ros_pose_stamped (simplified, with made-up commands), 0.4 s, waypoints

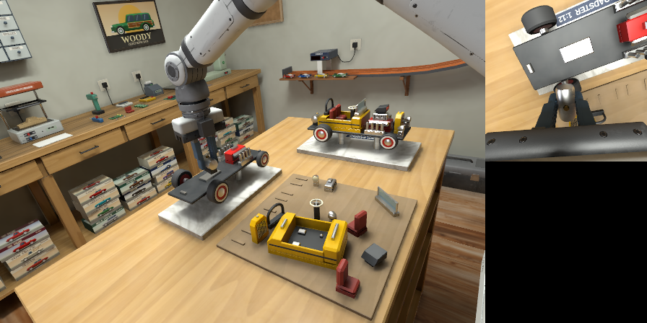R 706 0 163, -1 0 -100, -27 -96 0, 25. Camera 213 403 451, 62 -66 -43, -77 -62 -15
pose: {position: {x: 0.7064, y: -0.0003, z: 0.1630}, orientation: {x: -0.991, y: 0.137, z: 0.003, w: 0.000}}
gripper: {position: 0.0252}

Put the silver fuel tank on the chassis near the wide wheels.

pose: {position: {x: 0.7621, y: 0.0530, z: 0.1362}, orientation: {x: -1.000, y: -0.001, z: -0.001, w: 0.002}}
gripper: {position: 0.0011}
